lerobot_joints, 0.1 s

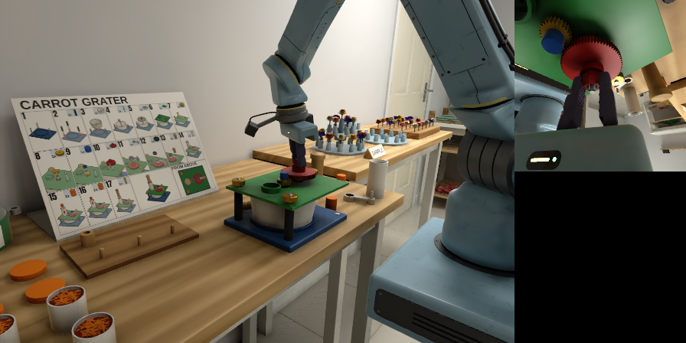R joints -60 33 -61 123 12 56 88, 433 64 140, -8 -16 -98, 87 -50 1, 19. Torso joints 507. Camera -3 691 328, 64 -72 -28, -75 -67 2
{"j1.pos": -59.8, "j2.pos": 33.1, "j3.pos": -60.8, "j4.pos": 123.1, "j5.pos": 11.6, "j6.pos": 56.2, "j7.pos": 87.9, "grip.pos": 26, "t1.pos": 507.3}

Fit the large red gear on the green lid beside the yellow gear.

{"j1.pos": -59.0, "j2.pos": 33.9, "j3.pos": -59.8, "j4.pos": 123.6, "j5.pos": 13.0, "j6.pos": 54.9, "j7.pos": 87.5, "grip.pos": 43, "t1.pos": 507.4}
